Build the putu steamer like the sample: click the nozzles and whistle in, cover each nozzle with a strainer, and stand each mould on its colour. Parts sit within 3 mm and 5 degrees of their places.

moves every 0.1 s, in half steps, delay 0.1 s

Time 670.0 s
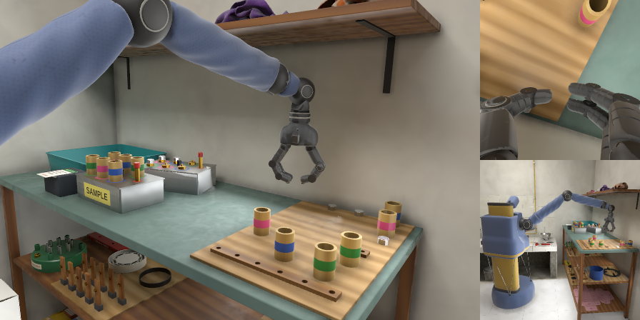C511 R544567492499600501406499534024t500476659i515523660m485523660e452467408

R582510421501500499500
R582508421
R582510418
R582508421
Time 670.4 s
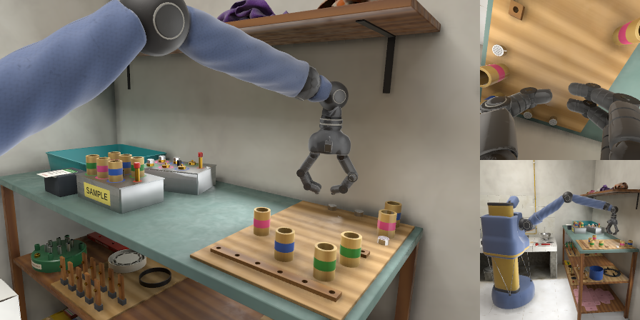C511 R562570475499600502406498534024t500476659i515523660m485523660e460471401

R582510421
R582510421
R580508422
R573508429
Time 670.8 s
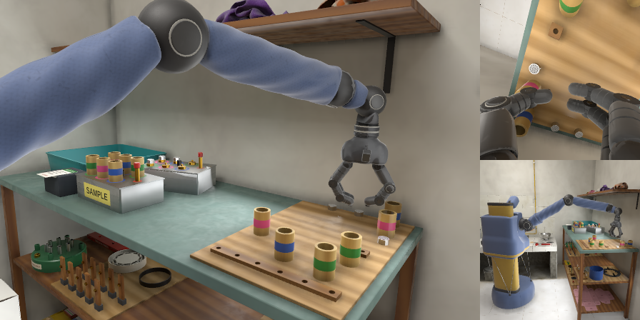C511 R580572459498600502406498534024t500476659i515523660m485523660e469479396

R555506444
R535504464
R516498482
hold
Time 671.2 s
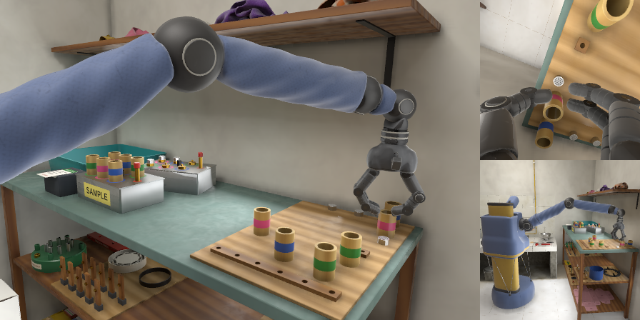C511 R591574449499600502406498534024t500476659i515523660m485523660e475486393

hold
hold
hold
R496512499
R494528500
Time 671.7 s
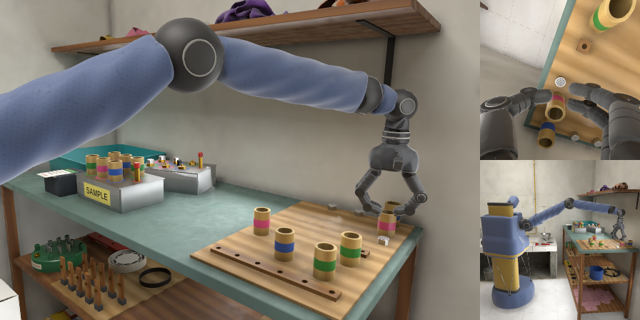C511 R591574448499600501406499534024t500476659i515523660m485523660e475487393

R496546501
R499556499
R497556497
R497544497
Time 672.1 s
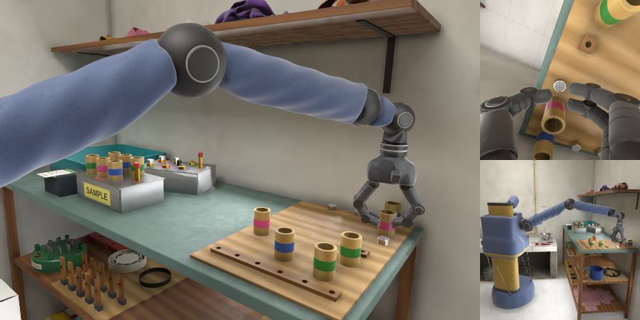C511 R591583449499600501406499534024t500476659i515523660m485523660e477489392

R497526500
R499510499
R497502497
R497498497
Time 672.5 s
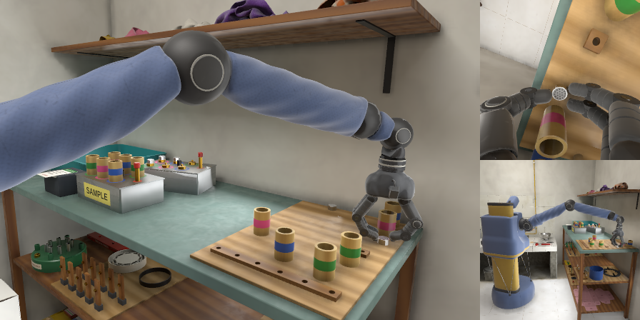C511 R591591449499600501406499534024t500476659i515523660m485523660e478492392

hold
Rt500506500i500495500m500495500
Rt500507500
R499498499i500495500m500495500
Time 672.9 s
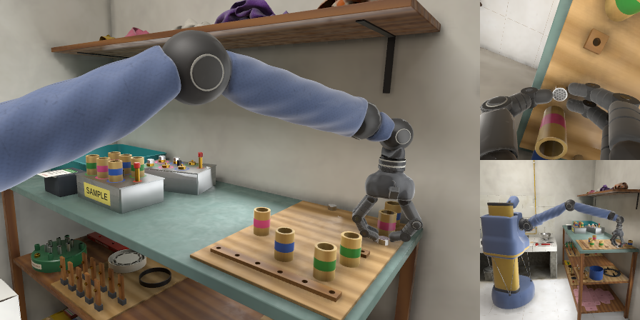C511 R591591449499600501406499534020t500478659i515521660m485521660e478492392

Rt500504500i500495500m500494500
Rt500499499i500499499m500498499
Rt500501498i500497498m500497498
Rt500503496i500496497m500496496
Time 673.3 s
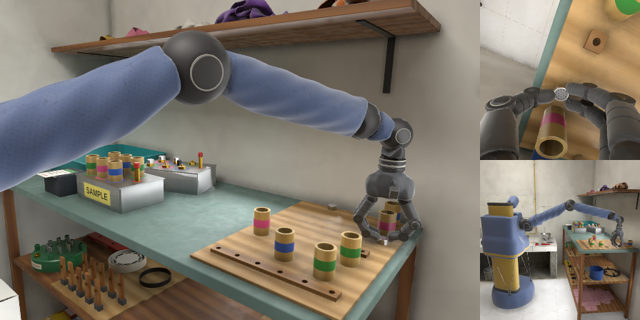C511 R591591449499600501406499534016t500480659i515518661m485519661e478492392

Rt500504497m500496497
Rt500505497m500496498
Rt500505498
hold
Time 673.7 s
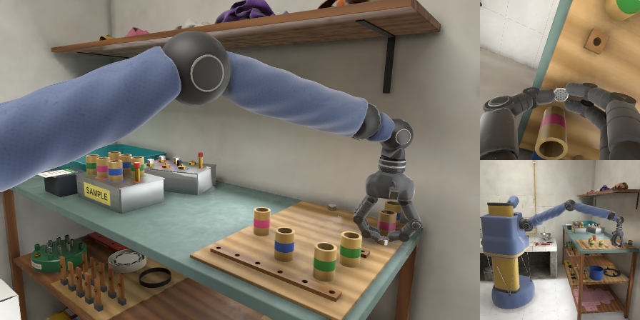C511 R591591449499600501406499534016t500480658i515518660m485519660e478492392

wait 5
R497496497
hold
hold
hold
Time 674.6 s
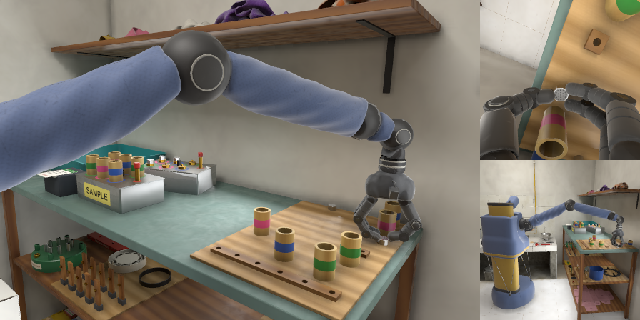C511 R591591448499600501406499534016t500480659i515518660m485519660e478492392

R499488499i500497499
R494478500t500503499
R469470508m500497499
R439466520
R416468531i500498499
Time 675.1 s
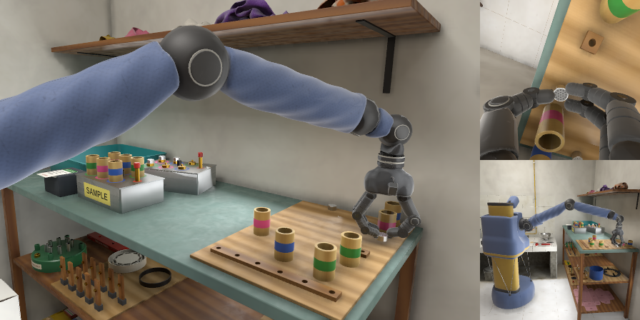C511 R589588449499600501406499534016t500480659i515518660m485518660e477488391

R402476539e459444506
R396484548e460450511
R400486552m500498499
R404486556
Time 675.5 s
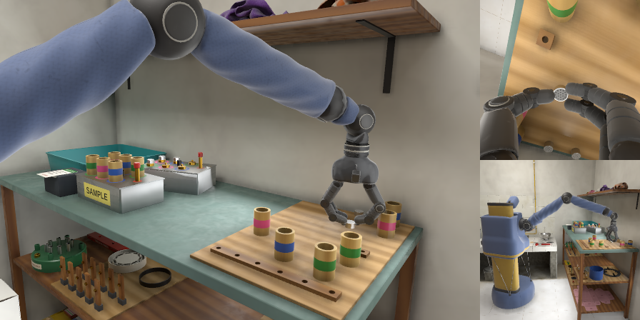C511 R569583458500600501406500534016t500480659i515518660m485518660e467472390

R403486558t500502499
R403482561
R404482562
R407484562
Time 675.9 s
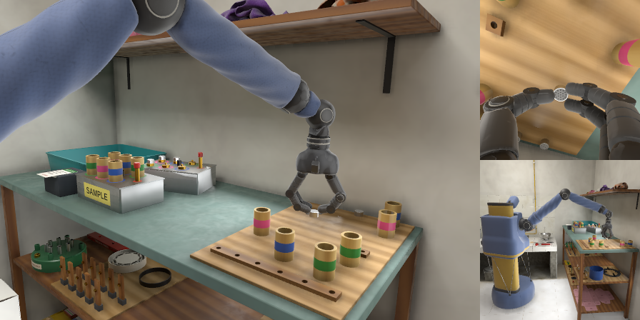C511 R549580471500600501406500534016t500480659i515518660m485518660e459463391

R408486564
R410484565
R407482568
R408482566e471498539
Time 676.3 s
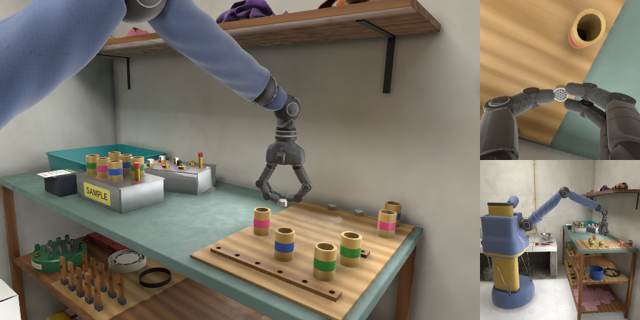C511 R529578485500600501406500534016t500480659i515518660m485518660e452458395

R411484566
R413484568
R411484569
R413484568
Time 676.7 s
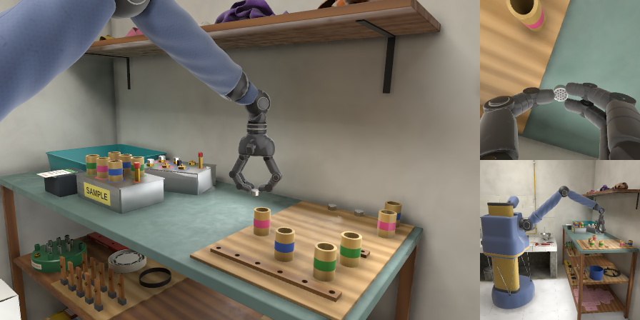C511 R510575500500600501406500534016t500480659i515518660m485518660e444456402

R413482568
R414482569
R413482571
R415484571
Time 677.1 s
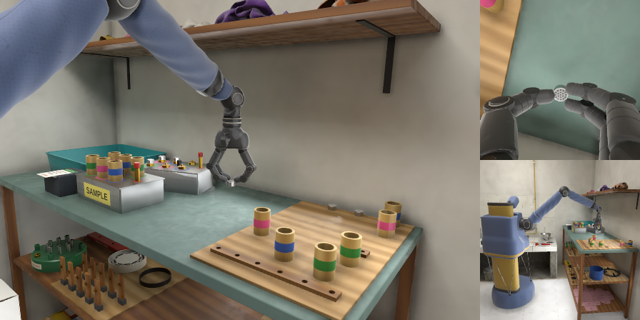C511 R491572515500600501406500534016t500480659i515518660m485518660e437456410

R414484572e461516557
R414484572e458518557
R413484574e458522557
R415484571
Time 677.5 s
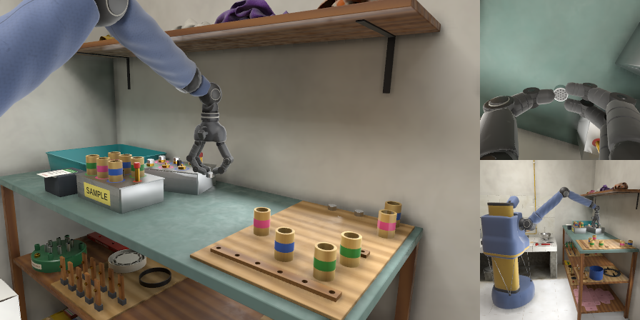C511 R473569531500600500406500534016t500480659i515518660m485518660e427457421

R417482572
R417482572
R417484572
R415484574
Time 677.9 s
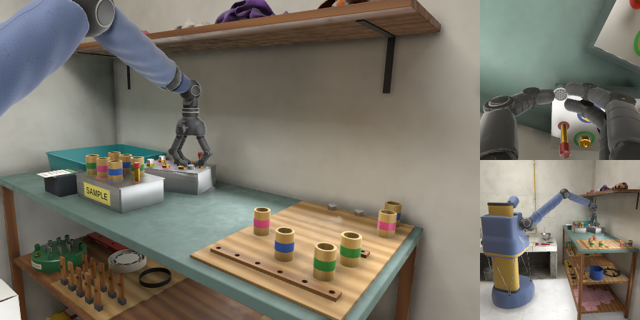C511 R455566547500600500406500534016t500480659i515518660m485518660e417460432

R417484572
R420486572
R427490565
R443492550
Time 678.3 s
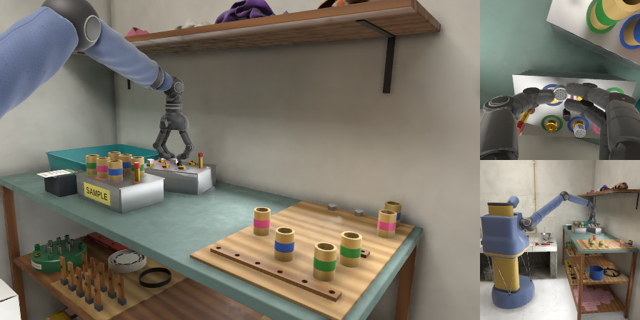C511 R438564564500600500406500534016t500480659i515518660m485518660e404467444

R461492532
R481494512
hold
hold
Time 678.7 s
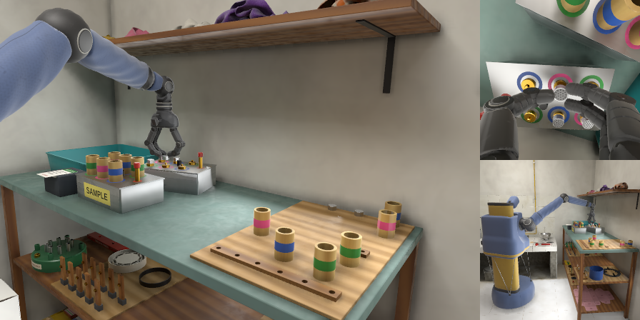C511 R429564572500600500406500534016t500480659i515518660m485518660e398472450

hold
hold
hold
R501494496
hold
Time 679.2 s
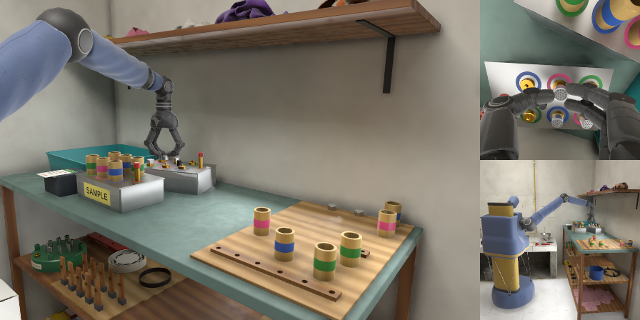C511 R429564572499600501406499534016t500480659i515518660m485518660e398472450

hold
hold
R500504497
R501508499
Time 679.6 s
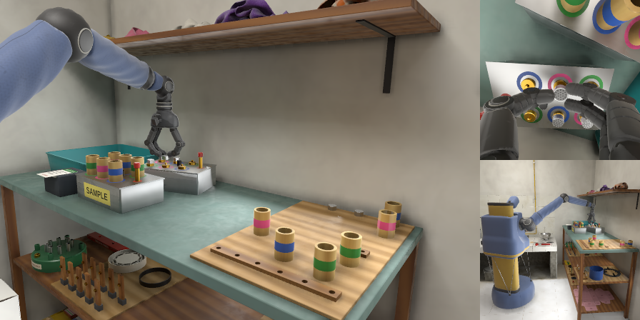C511 R429563572499600501406499534016t500480659i515518660m485518660e398471450

R501506499
hold
hold
hold
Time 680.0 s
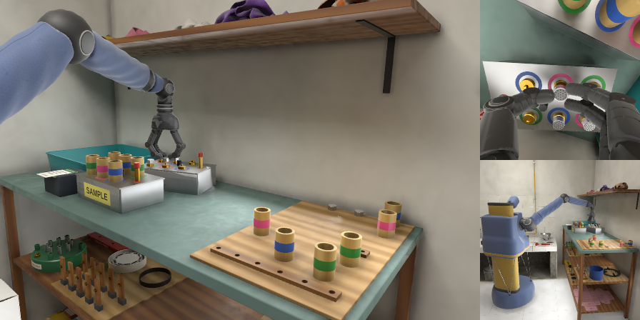C511 R430565572499600501406499534016t500480659i515518660m485518660e399472450

hold
R499500496
R499502496
R499508496
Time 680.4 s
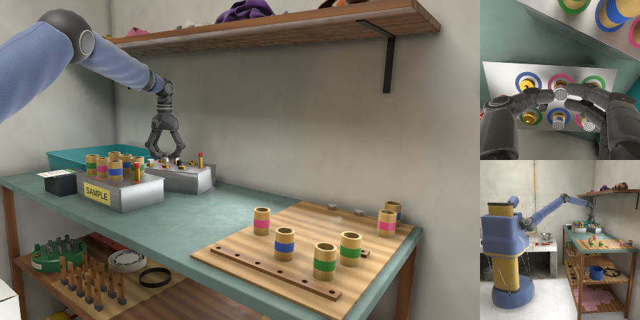C511 R429566572500600501406499534016t500480659i515518660m485518660e399472450

R497512497
R497512497
R499506496
R500500497
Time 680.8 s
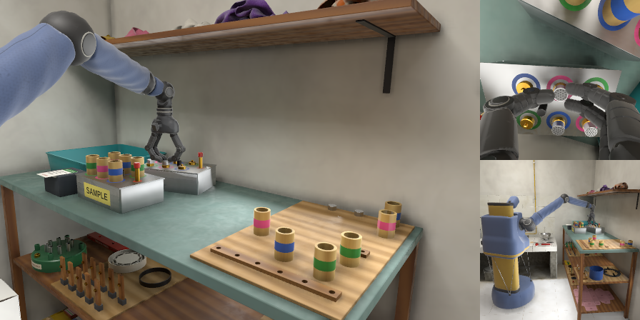C511 R429569572500600501406499534016t500480659i515518660m485518660e400473450

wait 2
Ri500499500
R499496496t500501500m500499500
Rt500499500i500501500m500501500
R500492497t500497500i500502500m500502500
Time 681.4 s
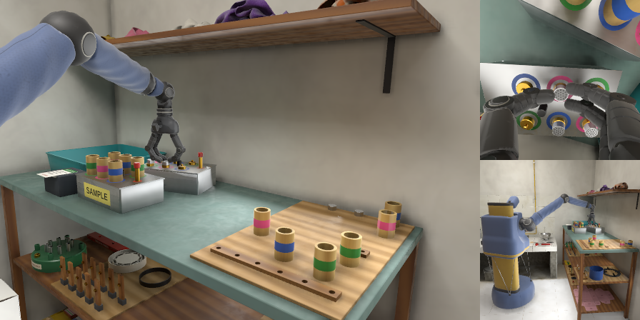C511 R429569572500600501406499534016t500480659i515518660m485519661e400473450

R506476494t500496500i500504500m500504500
R516460490501502501500t500496500i500504500m500504500
R544458477503506500500t500498500
R576468463501508499500
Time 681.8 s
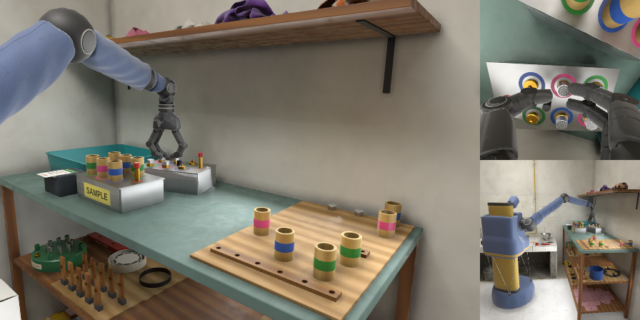C511 R432564571499600501406499535023t500476659i515522660m485522661e400472449

R595474458501510499500
R600476456501510499500
R601476455501510499500
R601476455501510499500
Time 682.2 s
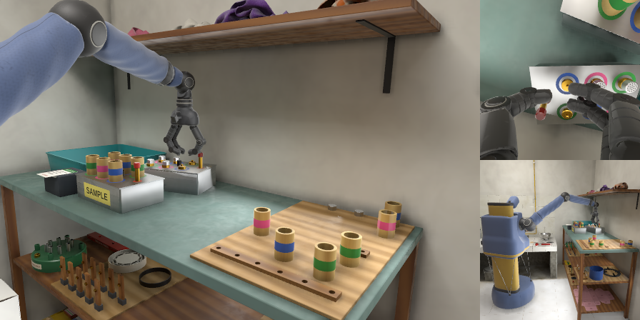C511 R452559562500600503409499541025t500476659i515523660m485523661e409469443

R601488455501512499500
R603502454501512499500
R603510454500510497500
R603512454501510496500
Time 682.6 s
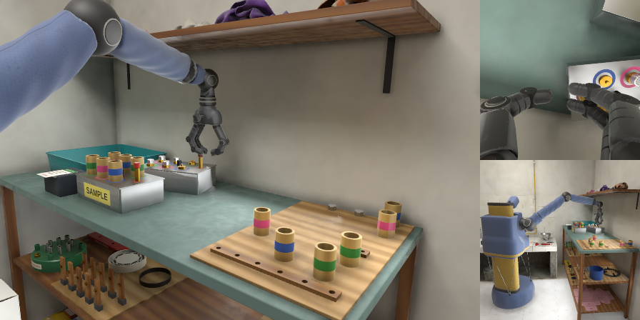C511 R474558553500600504413498549025t500476659i515523660m485523661e419468438

R601510455503510497500
R603510454503512497500
R603512454500512497500
R601512455500510497500
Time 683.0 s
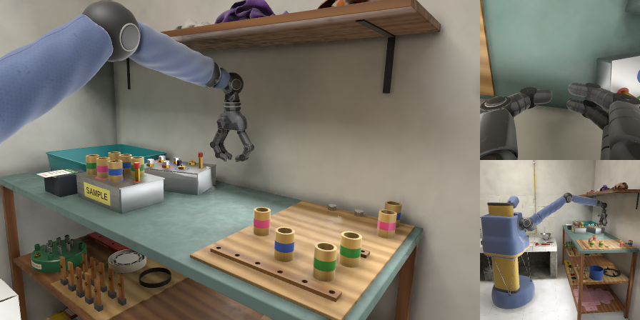C511 R497561544502600506417498555025t500476659i515523660m485523661e430471433

R601512455503510497500
R601510455503510497500
R603512454500510497500e541548502
R601512455501510496500e541552505
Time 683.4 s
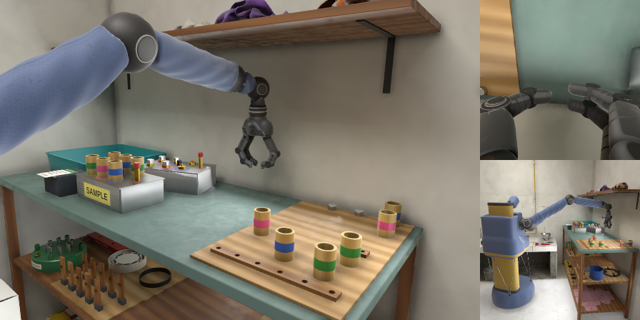C511 R519565535503600507421498561025t500476659i515523660m485523661e440477431

R600512454501512496500e547560505
R600510454503512497500e547568508
R601512455501510499500e545576509
R601512455501510496500e547584511
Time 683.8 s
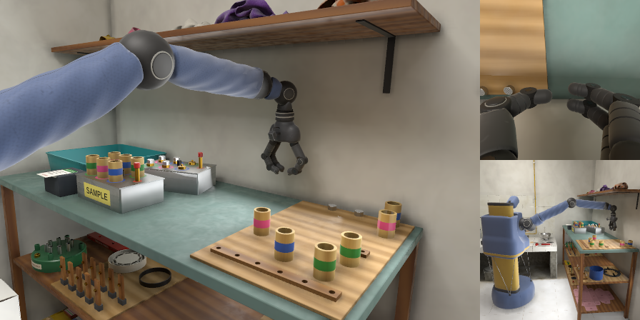C511 R541568526504600507426498568025t500476659i515523660m485523661e449486429

R600512454501510496500e548594512
R598510455503512497500e552608511
R597512456503510497500e554626509
R588512459501510496500e558638505
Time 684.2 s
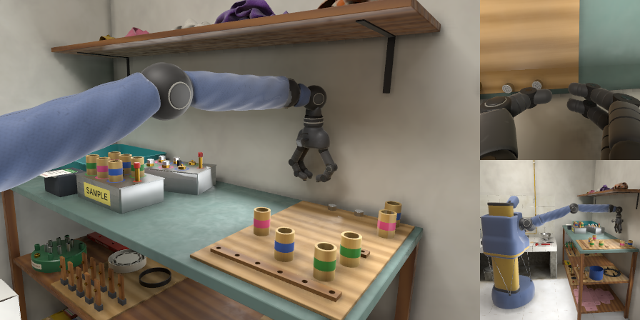C511 R563571517506599508432498573025t500476659i515523660m485523661e458501430

R564510466500508497500e551618495
R541504474e538590485
R516498482501502499500e526556489
hold
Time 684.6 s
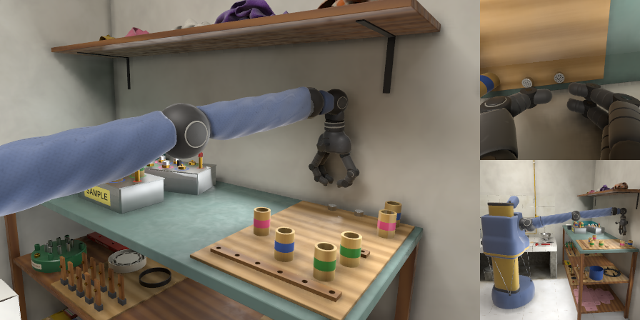C511 R577573512507599507435499576025t500476659i515523660m485523661e467521429

hold
hold
R487514493501490499500e497480497
R485530493499482499500e495456489
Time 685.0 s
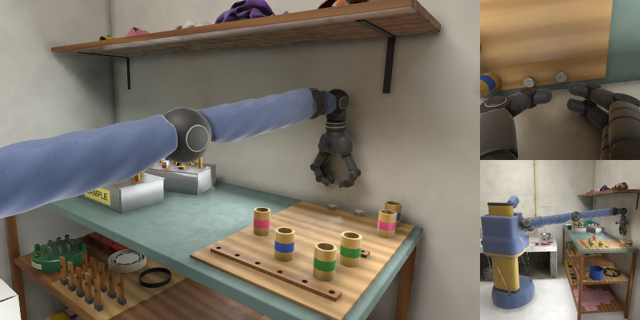C511 R577574512508599508435499576025t500476659i515523660m485523661e468524428

R483544491499484499500e499470490
R489556491
R494562494501496499500
R496552496
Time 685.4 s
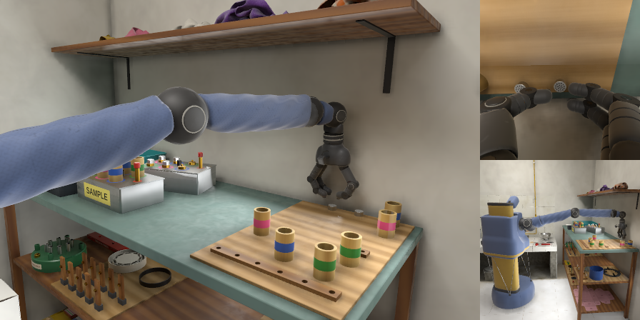C511 R575583511507599508428500570025t500476659i515523660m485523661e467513426

R496530496
R496510496
hold
R494498494
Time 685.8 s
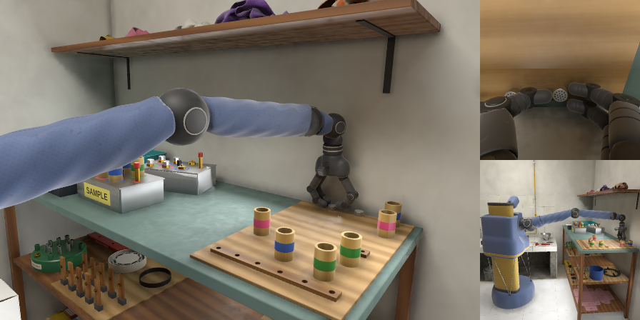C511 R576591511508599508428500569025t500476659i515523660m485523661e467514426

Rt500506500i500495500m500494500
hold
Rt500506500i500495500
R494498497t500499500i500495500m500499500
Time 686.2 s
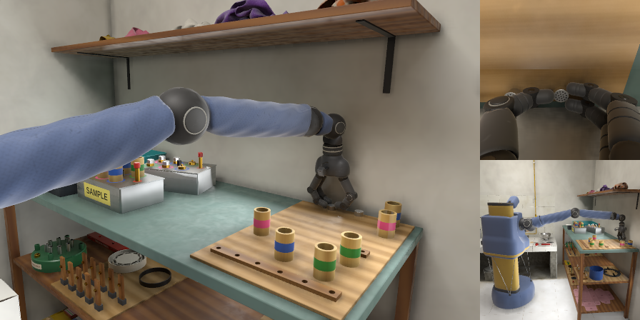C511 R576591511508599508428500569017t500480659i515519660m485520661e467513425

Ri500495500m500500499
Rt500499499i500499500m500498499
Rt500502499i500500499m500497499
Rt500504498i500500499m500496499
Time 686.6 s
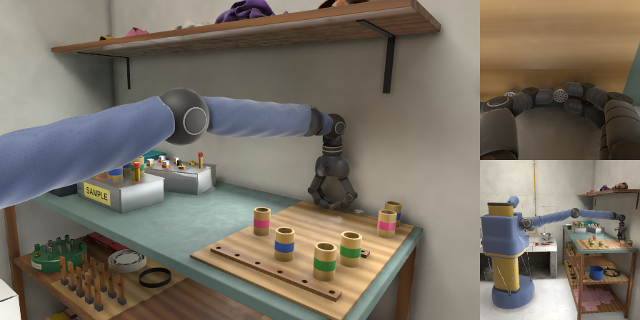C511 R575591511508599508428500569016t500479659i515516660m485519660e467514426

Ri500499499
Rt500502499m500497499
hold
Rt500503499i500498499
Rm500496498
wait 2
R494490494
R492480497t500502500
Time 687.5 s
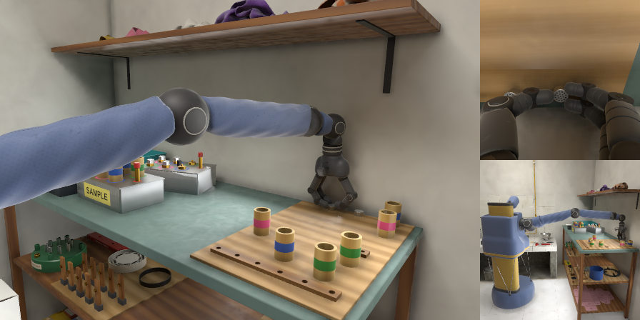C511 R575591511508599508428500569015t500480658i515516660m485519661e467514426

R471468517500498500500m500497499
R449460536500496500500
R424462554500492500500i500499500m500498499
R411470564500490500500t500501499
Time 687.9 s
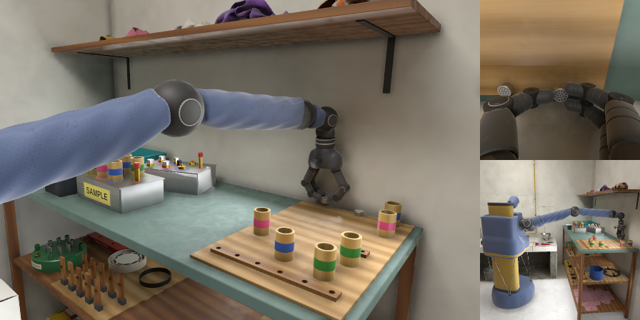C511 R569585517508599508426500568015t500480659i515516660m485518660e464510427

R408476566501490501500
R407478568501490501500i500499499
R406478566501490501500
R406476566501490501500t500501500
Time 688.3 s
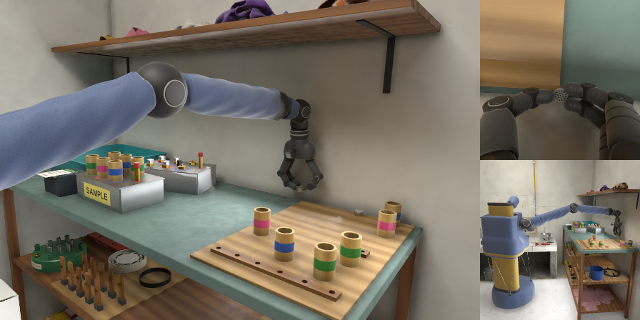C511 R550581532507599508422500562015t500479659i515516660m485518660e455501433

R407476565501490501500
R406478564501490501500
R407478562501492501500t500502500
R406476561501492501500t500503499m500497499
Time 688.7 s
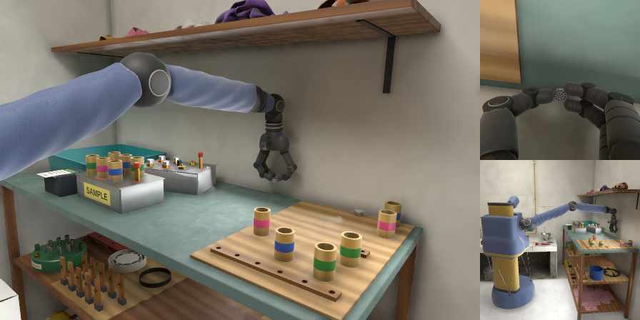C511 R530577546507599509417500556015t500479659i515515660m485518660e445495439

R403476561501490501500t500502499m500498499
R404476559501490501500
R403476558501490501500
R403478558500490500500
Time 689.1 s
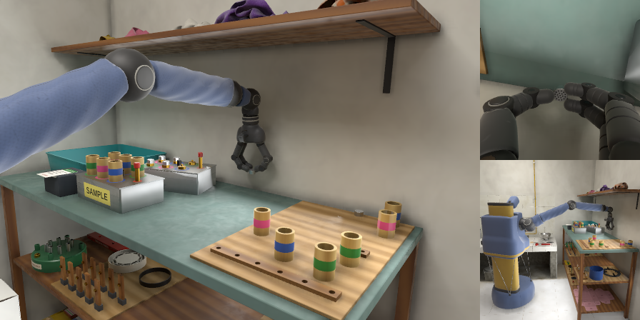C511 R510573560506599509414500551015t500479659i515516660m485518660e434493445

R400478555500490500500
R399478554501490501500
R397476549501490501500
R397478546501490501500
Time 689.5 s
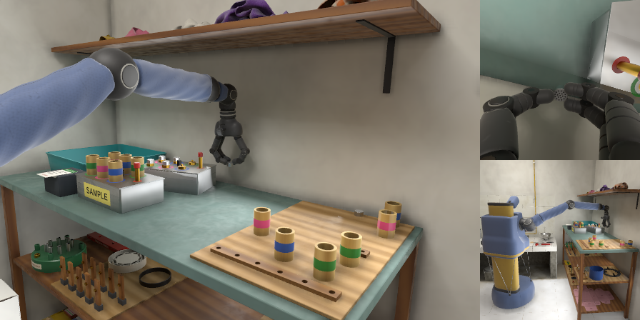C511 R489569573505599510410501544015t500479659i515516660m485518660e423492451

R395480544501490501500
R393484539501490501500
R393484531501492501500
R401484521501492501500
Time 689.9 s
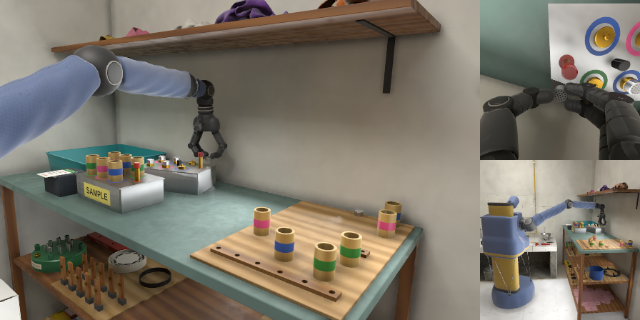C511 R467566583505599510407500538015t500479659i515516660m485518660e412490456

R421486510501494501500
R448490503500496500500
R475494500
R490496498500498503500
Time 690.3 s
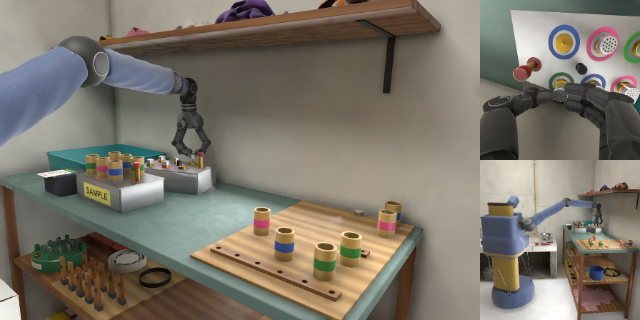C511 R452564585505599510406501534015t500479659i515516660m485518660e405485456

hold
hold
hold
hold
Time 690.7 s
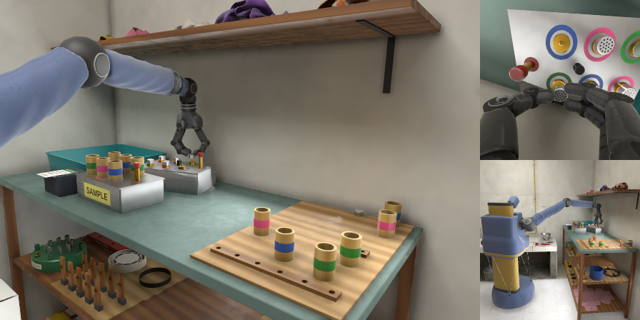C511 R452564586503599510406499534015t500479659i515516660m485518660e405485456

R497494494
hold
R497494497
hold
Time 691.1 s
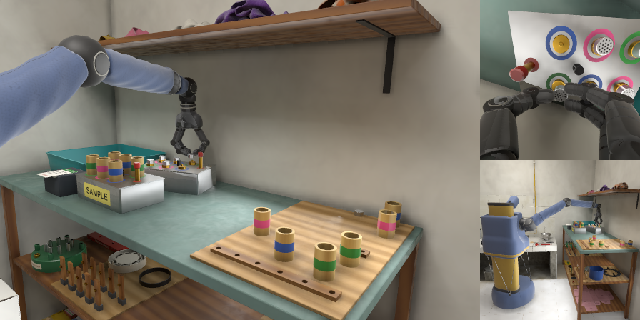C511 R452564585503599510406499534015t500479659i515516660m485518660e405485456

hold
hold
R501498496492500491500
R504500496486500486500
